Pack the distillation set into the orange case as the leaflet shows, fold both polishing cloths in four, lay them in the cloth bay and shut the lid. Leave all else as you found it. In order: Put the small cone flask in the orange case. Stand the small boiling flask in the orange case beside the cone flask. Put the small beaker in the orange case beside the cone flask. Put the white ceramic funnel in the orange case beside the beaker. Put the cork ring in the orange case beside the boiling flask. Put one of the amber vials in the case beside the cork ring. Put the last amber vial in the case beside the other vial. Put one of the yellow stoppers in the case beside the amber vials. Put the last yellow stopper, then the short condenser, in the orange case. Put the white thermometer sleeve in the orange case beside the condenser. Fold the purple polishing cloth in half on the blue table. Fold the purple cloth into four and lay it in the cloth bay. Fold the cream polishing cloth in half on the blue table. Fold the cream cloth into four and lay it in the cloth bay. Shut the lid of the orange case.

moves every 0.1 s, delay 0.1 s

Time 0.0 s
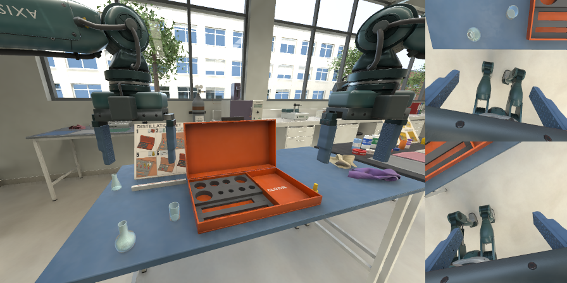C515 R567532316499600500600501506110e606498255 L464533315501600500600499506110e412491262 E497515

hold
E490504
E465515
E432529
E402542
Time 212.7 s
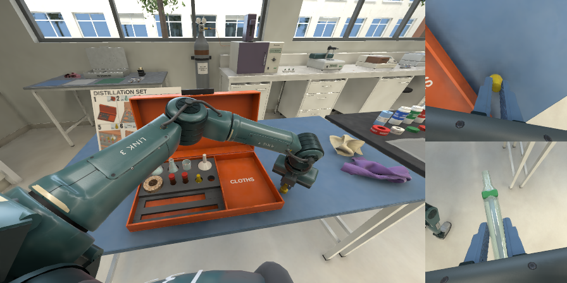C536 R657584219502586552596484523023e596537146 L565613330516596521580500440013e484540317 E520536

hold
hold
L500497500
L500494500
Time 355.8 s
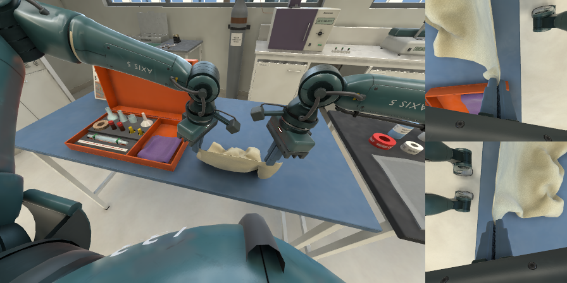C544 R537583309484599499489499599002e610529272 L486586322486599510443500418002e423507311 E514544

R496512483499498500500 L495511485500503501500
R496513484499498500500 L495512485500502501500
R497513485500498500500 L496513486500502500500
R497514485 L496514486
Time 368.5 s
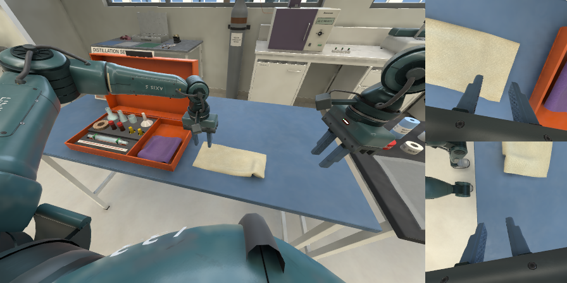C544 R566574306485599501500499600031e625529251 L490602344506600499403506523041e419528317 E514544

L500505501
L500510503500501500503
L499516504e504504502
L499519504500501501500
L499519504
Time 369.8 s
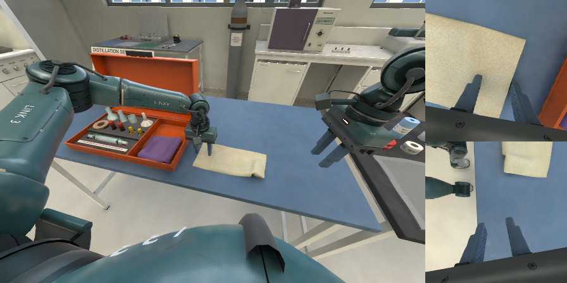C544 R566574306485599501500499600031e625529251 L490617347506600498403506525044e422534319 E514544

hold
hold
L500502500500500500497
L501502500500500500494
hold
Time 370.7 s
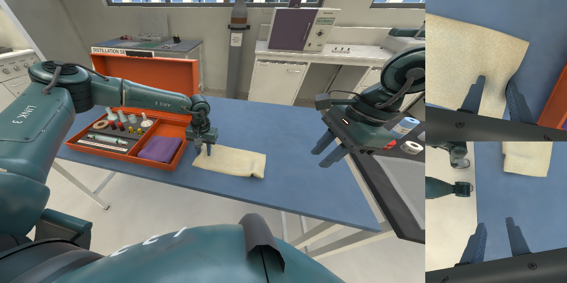C544 R566574306485599501500499600031e625529252 L490617347505600499403505525031e423534319 E514544

L501502499500500500496
hold
L501502499500500500496
L502502499
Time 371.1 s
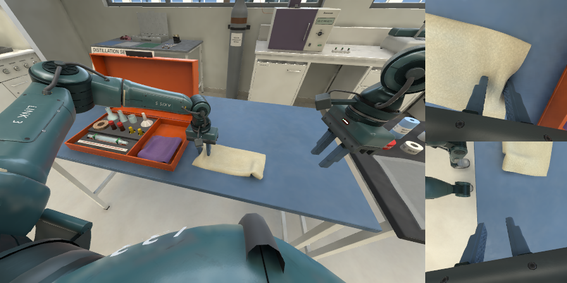C544 R566574306485599501500499600031e625529252 L491617347506600499403506525023e423534319 E514544

L501502499499500500497
L501502499
L501503499500500500496
hold
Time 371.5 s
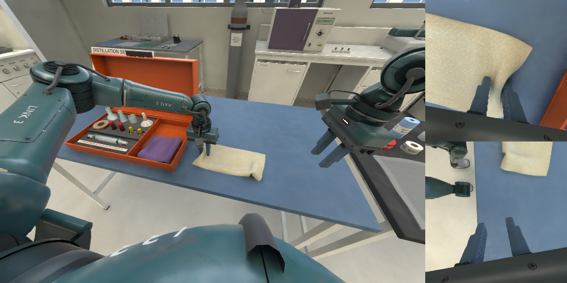C544 R566574306485599501500499600031e625529252 L491617346506600499403506525016e423535319 E514544

L501502499500500501496
hold
L501503499500500500496
L501503499
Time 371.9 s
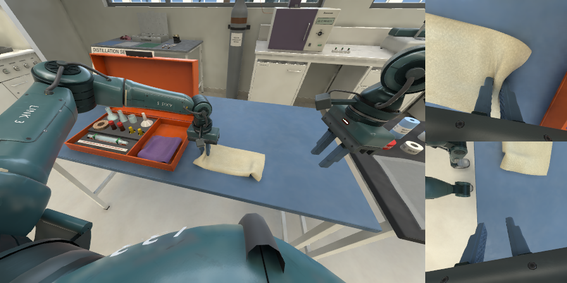C544 R566574306485599501500499600031e625529252 L492617346506600499403506525009e424534319 E514544

L501503498499500500497
L502503498
hold
L501503499
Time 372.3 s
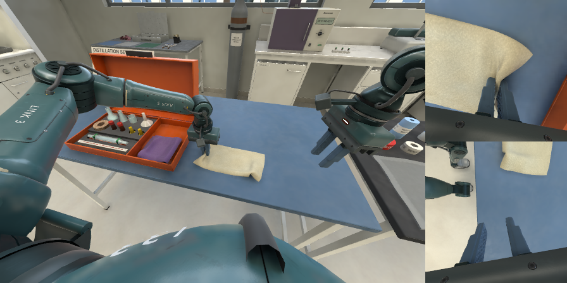C544 R566574306485599501500499600031e625529252 L492617346506600499403506525006e424535319 E514544

L501503499
hold
hold
hold
L502496499
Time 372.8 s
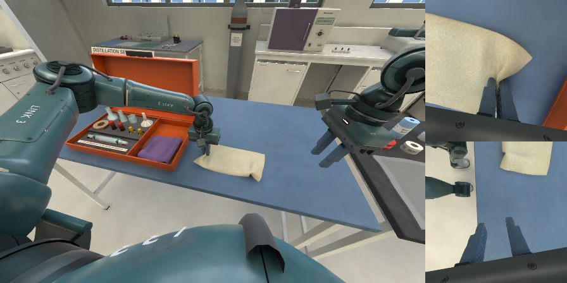C544 R566574306485599501500499600031e625529252 L493617346506600499403506525004e425535320 E514544

L503488499
L504478499
L504472498
L505469499
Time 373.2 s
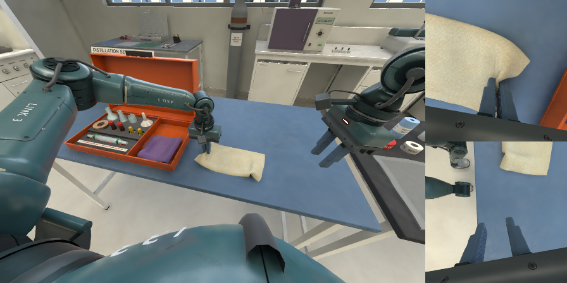C544 R566574306485599501500499600031e625529251 L494612345506600498403506525004e425532319 E514544

L506469500
L506470500
L505470500
L506470500e503484497
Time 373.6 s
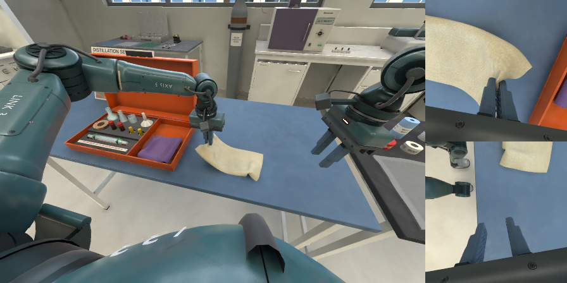C544 R566574306485599501500499600031e625529251 L496599345506600499403506525004e425527318 E514544

L506470501e505484497
L506470501e505485497
L506470501
L505470501
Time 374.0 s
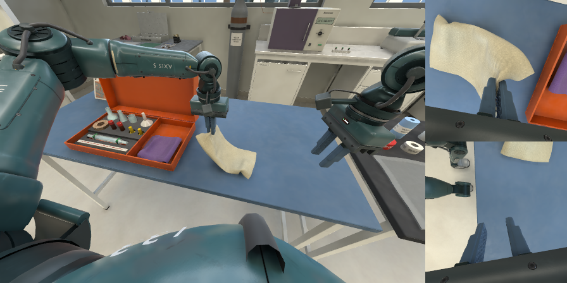C544 R566574306485599501500499600031e625529251 L498586345506600498403506525004e426520317 E514544

L504470502
L502470504
L500470505
L497470506
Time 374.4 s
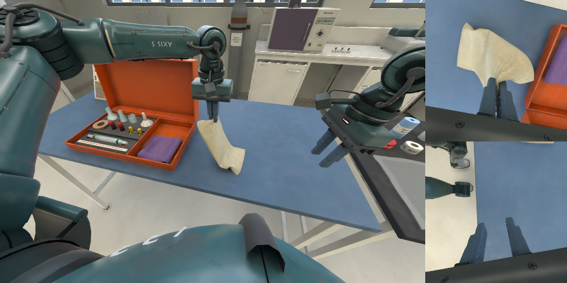C544 R566574306485599501500499600031e625529251 L500573347506600499403506525004e428515316 E514544

L495471507
L494471508
L494472509
L493472509
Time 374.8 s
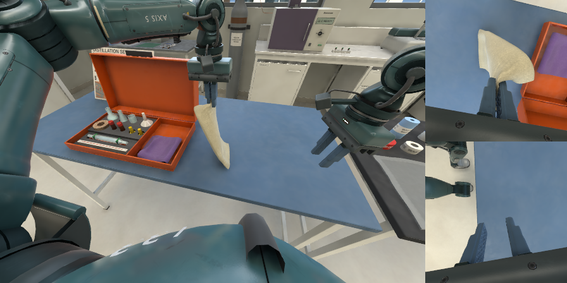C544 R566574306485599501500499600031e625529251 L498561349506600498403506525004e429511314 E514544

L493472509
L493472509
L493472508
L494478506
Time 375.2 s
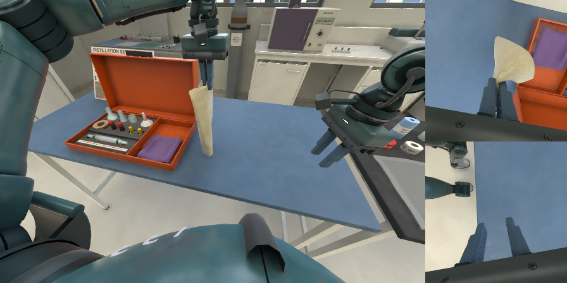C544 R566574306485599501500499600031e625529251 L495549354506600498403506525004e431507313 E514544

L496485505
L498492503
hold
hold
